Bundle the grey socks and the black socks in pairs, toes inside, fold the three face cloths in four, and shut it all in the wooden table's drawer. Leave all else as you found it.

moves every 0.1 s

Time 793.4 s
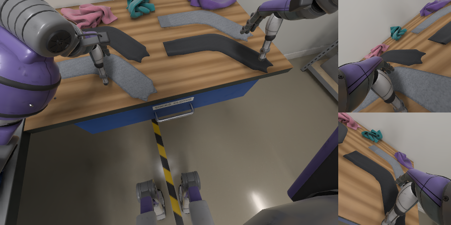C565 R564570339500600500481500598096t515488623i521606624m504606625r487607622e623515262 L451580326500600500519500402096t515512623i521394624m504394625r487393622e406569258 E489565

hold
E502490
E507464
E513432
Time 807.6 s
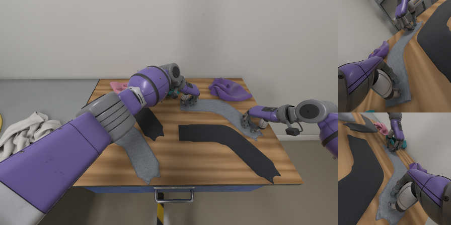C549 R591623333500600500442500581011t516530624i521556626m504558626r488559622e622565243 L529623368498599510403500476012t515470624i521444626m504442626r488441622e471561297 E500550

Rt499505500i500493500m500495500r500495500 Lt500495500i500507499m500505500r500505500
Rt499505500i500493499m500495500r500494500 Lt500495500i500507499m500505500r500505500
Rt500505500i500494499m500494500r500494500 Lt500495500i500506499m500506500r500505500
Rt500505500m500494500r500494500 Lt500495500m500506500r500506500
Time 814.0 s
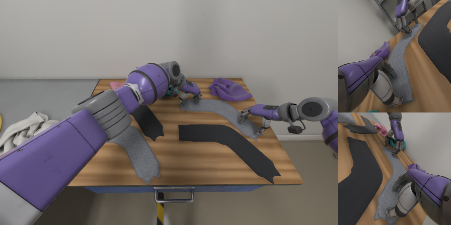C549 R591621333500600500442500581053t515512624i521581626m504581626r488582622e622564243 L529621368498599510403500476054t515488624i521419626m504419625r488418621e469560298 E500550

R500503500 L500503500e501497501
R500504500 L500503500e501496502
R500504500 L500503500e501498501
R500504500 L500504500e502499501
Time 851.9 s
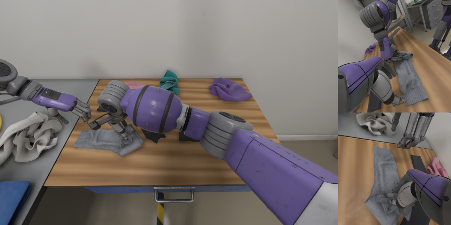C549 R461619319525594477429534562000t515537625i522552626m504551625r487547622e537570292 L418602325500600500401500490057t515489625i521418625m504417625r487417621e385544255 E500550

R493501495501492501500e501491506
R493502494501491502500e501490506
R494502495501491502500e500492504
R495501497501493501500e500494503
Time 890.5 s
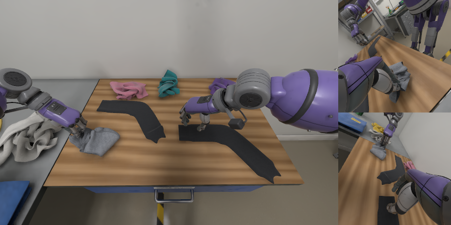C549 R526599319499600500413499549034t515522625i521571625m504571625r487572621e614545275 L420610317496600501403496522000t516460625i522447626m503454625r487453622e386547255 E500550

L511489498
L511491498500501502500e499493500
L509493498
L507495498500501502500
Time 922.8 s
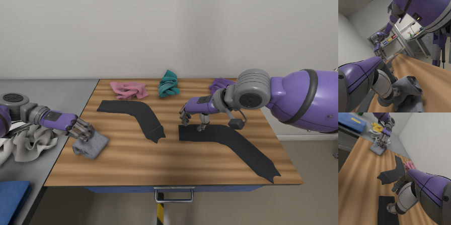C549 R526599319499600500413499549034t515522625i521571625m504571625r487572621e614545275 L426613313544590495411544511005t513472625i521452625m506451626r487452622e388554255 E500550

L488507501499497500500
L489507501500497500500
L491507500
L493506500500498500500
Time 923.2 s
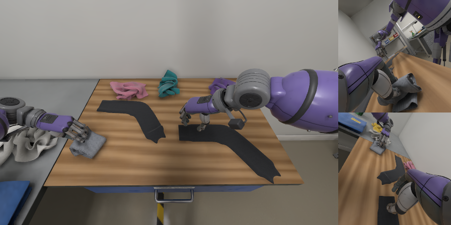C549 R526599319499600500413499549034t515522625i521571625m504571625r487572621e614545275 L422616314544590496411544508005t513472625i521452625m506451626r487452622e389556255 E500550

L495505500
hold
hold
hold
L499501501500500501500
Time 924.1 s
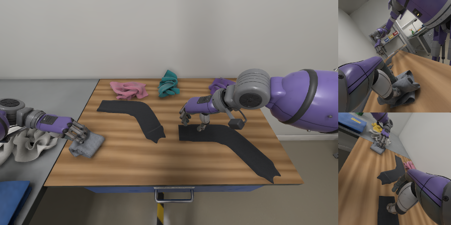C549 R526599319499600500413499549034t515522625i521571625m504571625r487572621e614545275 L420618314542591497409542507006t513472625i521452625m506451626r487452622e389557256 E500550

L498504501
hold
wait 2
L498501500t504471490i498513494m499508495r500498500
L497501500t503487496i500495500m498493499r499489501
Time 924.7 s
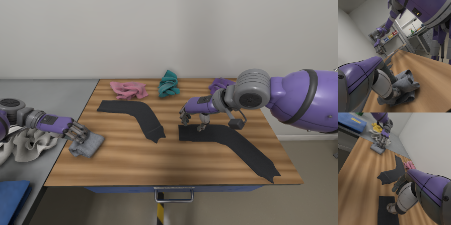C550 R519598319499600500413499550034t515522625i521571625m504571625r487572621e606543273 L413617315541591496409541508006t513472625i522452625m506451626r487451623e382555257 E500550

L497501500t502507500i500475502m499473502r498471502
L497501501t502515500i499474501m498473500r500473500
L498500501t501519500i498479498m498478498r501484498
L498499500t500511500i498484497m499490497r502492497
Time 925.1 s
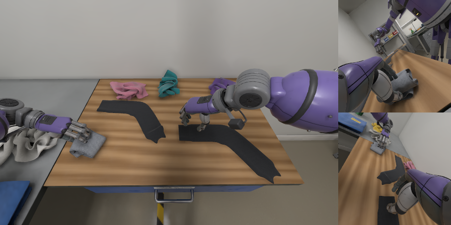C549 R526599319499600500413499549034t515522625i521571625m504571625r487572621e614545275 L419618314541591497409541507045t515484624i521425626m504423626r487423623e390557256 E500550

L497499500t500503500i500493499m500497499
L497499500i501498500
L498499500i501502501r500499500
L497499500
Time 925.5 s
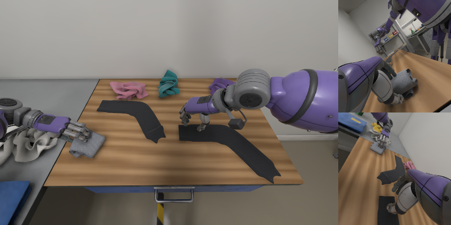C549 R526599319499600500413499549034t515522625i521571625m504571625r487572621e614545275 L417618314541591497409541507053t515487624i521419625m504419625r488419621e390557256 E500550

L497499501
L498499501
L498499500
L497499500
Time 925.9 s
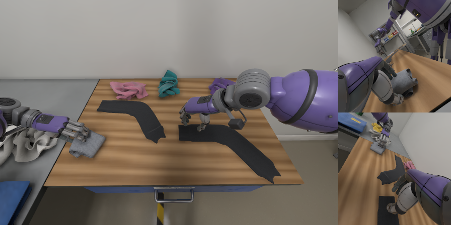C549 R526599319499600500413499549034t515522625i521571625m504571625r487572621e614545275 L416618314541591497409541507053t515487624i521420625m504419625r488419621e390557257 E500550

L497499500
hold
L499500500
L499499500
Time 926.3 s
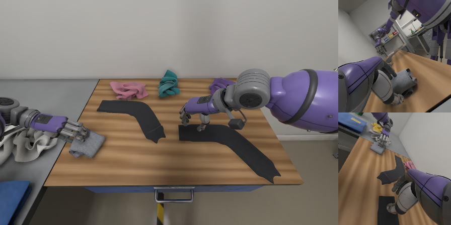C549 R526599319499600500413499549034t515522625i521571625m504571625r487572621e614545275 L415617314541591497409541507053t515487624i521420625m504419625r488419621e390556257 E500550

L499494500500500502500
L498489500501500505500
L496484501501499507500
L496480501500499509500
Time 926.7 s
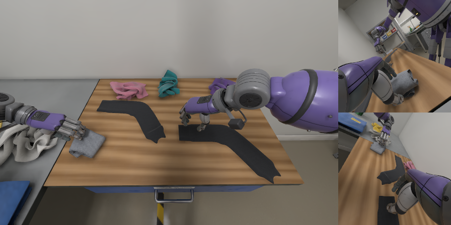C549 R526599319499600500413499549034t515522625i521571625m504571625r487572621e614545275 L414613315535594498407535507053t515487624i521420625m504419625r488419621e387553254 E500550

L497479502500500510500
L499481503501500510500
L501482507501498510500e495485497
L503484512500497510500
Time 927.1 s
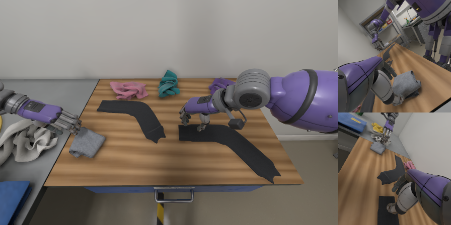C549 R526599319499600500413499549034t515522625i521571625m504571625r487572621e614545275 L413605316520598499402520506053t515487624i521420625m504419625r488419621e385546252 E500550

L504486518500498509500
L506488523500498508500
L506491526500498508500
L507494526501498507500
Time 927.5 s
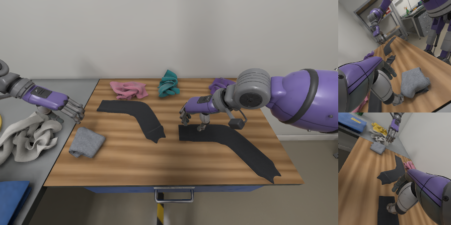C549 R526599319499600500413499549034t515522625i521571625m504571625r487572621e614545275 L415599326507600499400507502053t515487624i521420625m504420625r488419621e387545258 E500550

L506496522501498506500
L505498516501499504500
L503499508500500502500
hold
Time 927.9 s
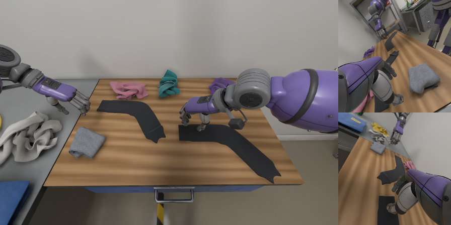C549 R526599319499600500413499549034t515522625i521571625m504571625r487572621e614545275 L416598333500600500400500501053t515487624i521420625m504420625r488419621e390546265 E500550

hold
hold
R495500501500502499500t500499499i500502500m500502500r500502500 L501500506501499500500t500495500i500505500m500505500r500505500
R489501503500504499500 L502501512501498500500
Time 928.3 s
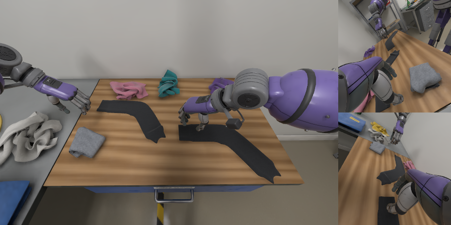C549 R524599319500600500414500550036t515521624i521572625m504572625r487573621e613545276 L417598335500600500400500500047t515485624i521422626m504422625r488422621e391546265 E500550

R483501504500506500500t500499500r500502500e488501513 L503502518502498500500t500495500i500505500m500505500r500505500
R478502505500508500500 L505503523502498500500t499500500i500501500m500501500r500503500
R476503506500509500500 L505504526503497501500t500493499i500504499m500502500
R474505506500510500500 L506506527503496501500t500499500i500502500
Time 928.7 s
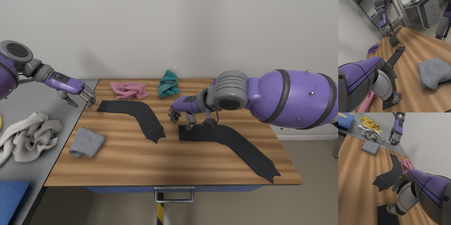C549 R515601322500600500420500561037t515521625i521573625m504573625r487574622e606547282 L419600345500600503400500496038t515479624i521427625m504426625r488426621e396547273 E500550

R474506505500510500500 L505507526503496500500t500495500i500503500
R475508505500510500500 L505509524503496500500t501489498i500507499m500504499
R478508505501511500500 L505510521503496501500t500501500i500499500m500501500
R479509504501511500500 L505510520503497501500m500499500
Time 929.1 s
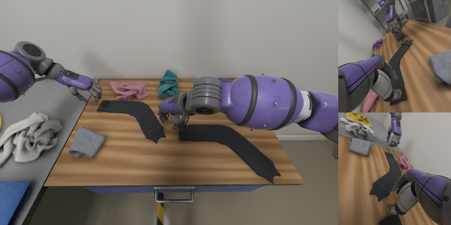C549 R504604324500600500431500573037t515521625i521573625m504573625r487574622e596553289 L421604355499600507401500490032t515475624i521429625m504428625r488426621e404549280 E500550

R480510504500510501500 L505511518504497500500
R481512504500510500500e478510509 L504513516503496500500
R481515504501509500500 L504516515503496501500
R482519503501509500500 L505519514503497501500
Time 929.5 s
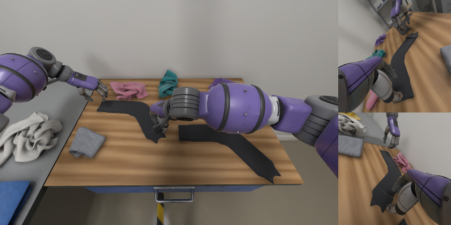C549 R495610325500600500443500582037t515521625i521573625m504573625r487574622e586558293 L423610362499599511401500484038t515480624i521427625m504426625r488426621e410551286 E500550

R486522502500508500500 L503522510502497501500
R490523502500507500500 L502524507502497501500
R495523501500504500500 L501522503
R499521500 L500520501
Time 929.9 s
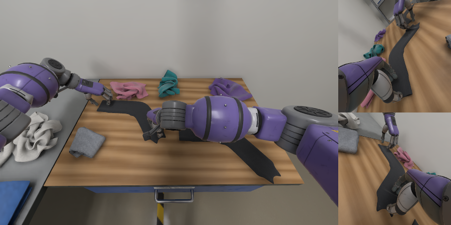C549 R492620326500600500450501587037t515521625i521573625m504573625r487574622e579565292 L424620365498599513402500481038t515480624i521427625m504426625r488426621e417555289 E500550

R500516500 L500515500
R500513499e499504499 L501512500
L500506500
R500502500
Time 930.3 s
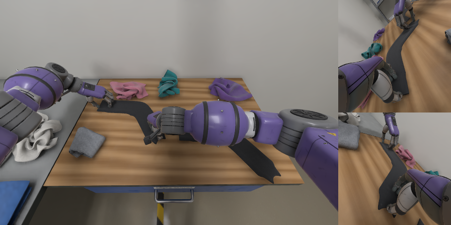C550 R485622326500600500451500587037t515521625i521573625m504573625r487574622e571565290 L418622366498599514402500483038t515480624i521427625m504426625r488426621e414554292 E500550

hold
hold
R500501501t500504500i500499501m500498501r500497500 L501502501t500497500i500501500m500502500r500502500
R499501503t500506500i500496501m500496501r500495500 L502502501t500495500i500504500m500504500r500505500
R499501503i500495500m500495500r500495500 L502502501
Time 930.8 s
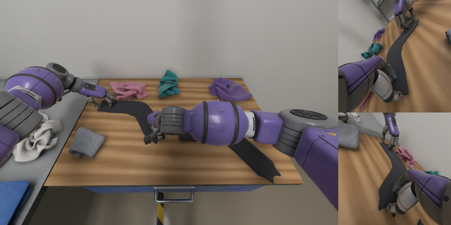C550 R485622326500600500451500587032t515524625i521570626m504571625r487571622e571565291 L418622366498599514402500483034t515478624i521430625m504428625r488428621e414554292 E500550

R499502503t500505500i500494500m500495500r500495500 L502502500t500496500i500503500m500504500r500505500
R499502503t500505500i500494500m500495500r500495500 L503502500t500496500i500503500m500504500r500505500
R499501503t500505500i500494500m500495500r500495500 L502502501i500503500m500504500r500505500
R499502503t499505500i500494500m500495500r500495500 L503502501t500496500i500502501m500504500r500505500
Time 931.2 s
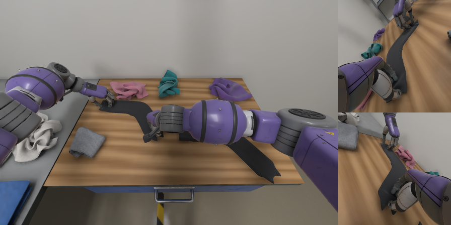C550 R484622328500600500451500587019t516530625i521564626m504564625r487565622e571565291 L420622366498599514402500483024t515473624i521434625m504433625r488434621e414555292 E500550

R498502503500501500500t499505500i500494500m500495500r500495500 L503502501t500496500i500502501m500504500r500505500
R498502503t500505500i500494500m500495500r500495500 L502502500t500496500i500502501m500504500r500505500
R499502503t500505500i500494500m500495500r500495500 L503502500t500496500i500503500m500504500r500505500
R499502502t500505500i500493500m500495500r500495500 L503502501t500496500i500503500m500504500r500505500
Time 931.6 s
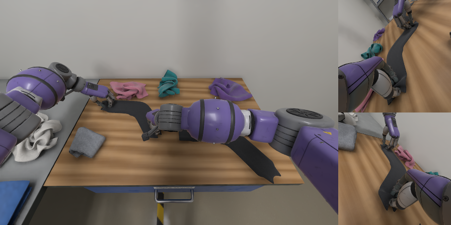C550 R484622329500600501451499587007t515535625i521557626m504558625r487558622e569565291 L421622366498599514402500483014t515468624i521440625m504438625r488441622e413555291 E500550

R499502502t500506499i500493499m500495500r500495500 L503502501t500496500i500503500m500504500r500505500
R499502503t500506500i500492499m500495500r500495500 L503502501t500496500i500502501m500504500r500505500
R499502503t500506500m500495500r500495500 L502502500t500495500i500502501m500504500r500505500
Rt500502499m500494499r500495500 Lt500495500i500502501m500504500r500505500
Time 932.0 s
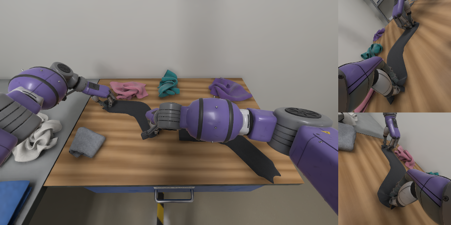C550 R483622330500600500451500587000t515537626i521551626m504553626r487552622e569565292 L422622367498599514402500483005t515464625i521445625m504443625r488447622e413555291 E500550

Ri500497499m500494499r500495500 L500502500t500494500i500503501m500505500r500505500
Rt501513496i499494498m500498498 Lt500493499i500504500m500505500r500504500
R500502500t502524492i499489496m501496497 Lt501492499i500506499m500505500r500503500
Rt503534486i498484493m501493496 Lt501495499i500506498m500506499
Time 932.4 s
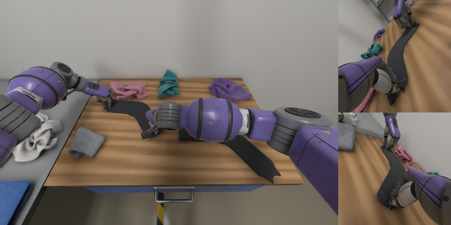C550 R483622330500600500452500587000t515536626i521550626m504551625r487547622e569565292 L422622367498599514402500483000t514463626i521447626m504447626r487452622e413555291 E500550

Rt503535485i497482492m501492496 Li500502499m500502499
Lt502483494i499508497m500505497
Rm500491495 Lt503473490i499514495m501507496
R500499501 L500500499t504466485i498518492m501510495e495497498
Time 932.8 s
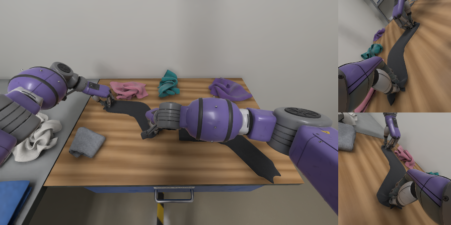C550 R483622330500600500451500587000t516538626i523550626m504551625r487547622e569565292 L422622367498599514402500483000t514462626i522448626m504448626r487453622e413555291 E500550

R499496501 L501497499i498518492
R499491501 L502492498
R499487501t503534484 L504488497
R499485502 L504486496t505467485
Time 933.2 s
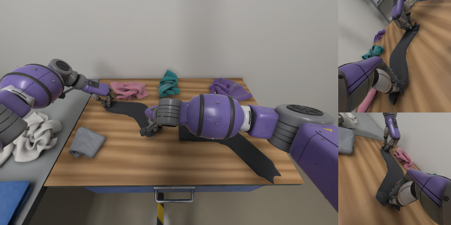C549 R489620330500600500450500587000t515538626i523550626m503549624r487547622e576565293 L430619365497599514402500482000t513461625i522449626m504448626r487453622e415556287 E500550

R499485502 L504485496
R498485502 L504485497
R499486501e500490505 L503487498
R499489501 L503490498
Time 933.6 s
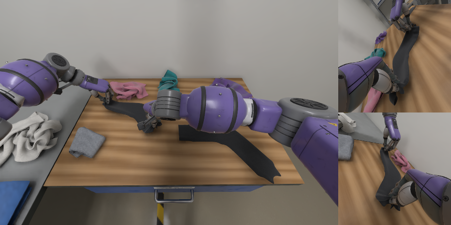C549 R489613331500600500450500587000t515538626i523550626m503549624r487547622e576562295 L431613364497599514402500481000t513461625i522449626m504448626r487453622e410554285 E500550

R499493501 L502493498
R499497501
R500499500 L500499500
hold
hold
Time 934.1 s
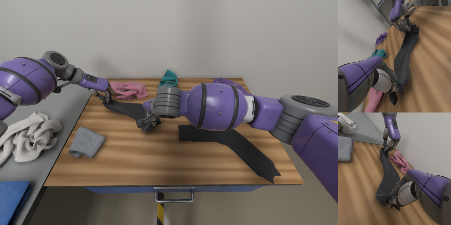C549 R488612331500600500450500587000t515538626i523550626m503549624r487547622e575561296 L432612363497599514402500481000t513461625i522449626m504448626r487453622e409553284 E500550

hold
R503495500 L503496499
R506490499 L506490499
R509484498 L509484499
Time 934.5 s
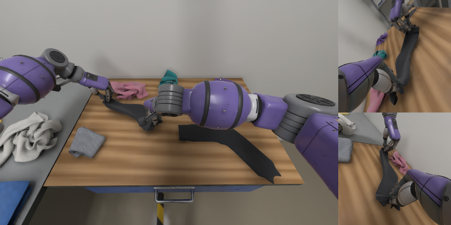C549 R490609331500600500450500587000t515538626i523550626m503549624r487547622e577560296 L433609363497599514402500481000t513461625i522449626m504448626r487453622e408552283 E500550

R512480498 L512479498
R515477497 L514477498
R518477497 L516477497
R519479497 L519480497e496490499
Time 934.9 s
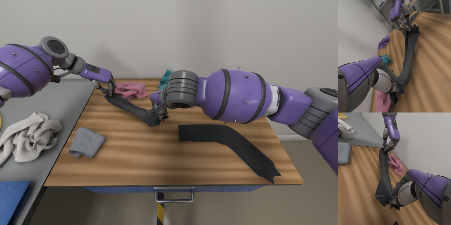C549 R497599330500600500451499587000t515538626i523550626m503549624r487547622e583555295 L440599362497599514402500481000t513461625i522449626m504448626r487453622e406549282 E500550

R520484496 L520483497500500499500
R521489496e520489493 L520489497
R522493496499499500500 L522493497
R523495496 L524495496499500500500
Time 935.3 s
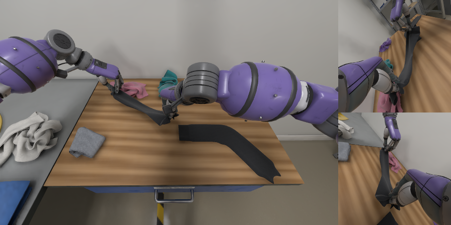C549 R507595328500600500450500586000t515538626i523550626m503549624r487547622e592551292 L449595361498599514402500481000t513461625i522449626m504448626r487453622e406547283 E500550

R525495496 L525496496
R526496495 L526496496
R527496495500499500500 L527496496
R528497495 L527496496499501499500
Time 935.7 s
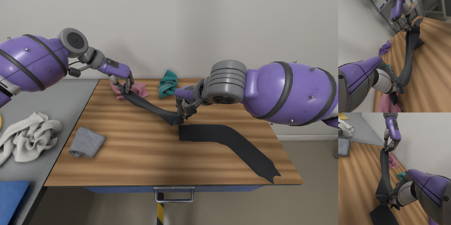C549 R518593326500600500449500586000t515538626i523550626m503549624r487547622e602549285 L461593359498599513402500481000t513461625i522449626m504448626r487453622e407547284 E500550

R529497495 L527496496
R529497496 L528497495e507497507
R529497495 L529497495
R530498495500499499500e523489476 L529498495499500500500
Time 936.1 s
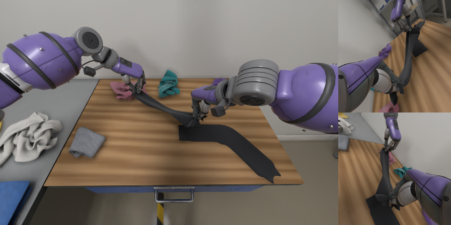C549 R531591324500600500449500586000t515538626i523550626m503549624r487547622e613546275 L473591357498599512402500482000t514461625i522449626m504448626r487453622e411547287 E500550

R530499495e522488475 L529498495
R531499495 L530498495
R530498494 L529498496
R529499494499499500500 L529499495
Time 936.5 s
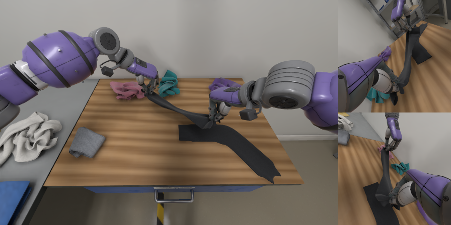C549 R545591321500600500448500585000t515538626i523550626m503549624r487547622e621541264 L486591355498599511402500482000t514461625i522449626m504448626r487453622e416547291 E500550

R528500495 L528500495499501499500
R529500495 L528500495
R531500494500500500500 L529500495499501500500
R532500494 L530500494e517497509
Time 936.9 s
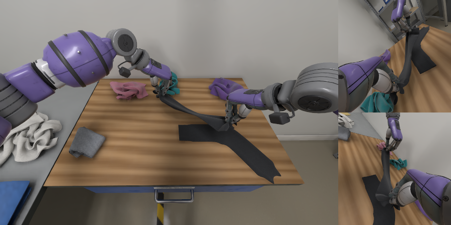C549 R558591319500600500447500585000t515538626i523550626m503549624r487547622e627538252 L499591353498600510401500484000t514461625i522449626m504448626r487453622e423547294 E500550

R534500494500499500500 L532501494499501500500e518496509
R535501493 L533500494
R535501492 L534500494499501500500
R535500492 L534500494499502500500
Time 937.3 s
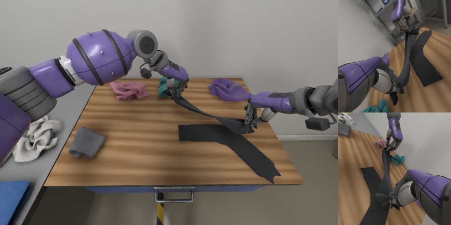C549 R573591316500600500446500584000t515538626i523550626m503549624r487547622e631533239 L514591350499600508401500485000t514461625i522449626m504448626r487453622e432546299 E500550

R536501493500499500500 L535501493
R534501493 L533501494500501499500
R533501493 L531501494500501499500
R530501494 L528501494499501500500
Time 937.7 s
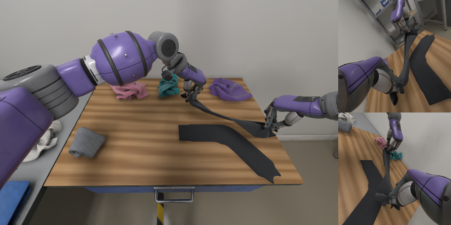C549 R588591313500600500446500584000t515538626i523550626m503549624r487547622e632529228 L528591347499600507401500487000t514461625i522449626m504448626r487453622e442547301 E500550

R527501495 L526501495499501500500
R523502495500499500500 L522501497e518497503
R518502496 L517502497499501499500e514497502
R512503498 L511503498499502499500
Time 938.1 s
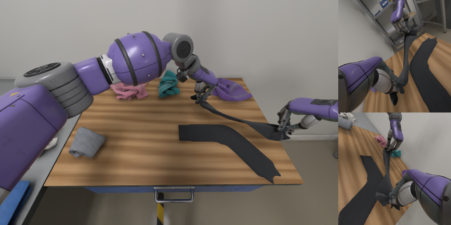C549 R597592311500600500445500583000t515538626i523550626m503549624r487547622e632527223 L537592346500600505401500489000t514461625i522449626m504448626r487453622e450546303 E500550

R507507499 L507507499
R504517500 L504516501
R501526500 L501526500
R497528497 L497529496
